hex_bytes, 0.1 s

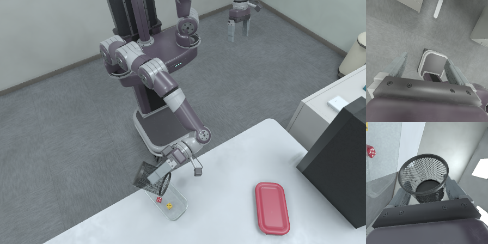R -143 699 285, -73 2 -68, 33 -87 -38, 81. L 225 677 981, 2 96 -29, -76 -18 -63, 94. Camera 843, -5 81 58, 100 6 0

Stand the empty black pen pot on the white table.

83C820775890895890337800800800800800800000
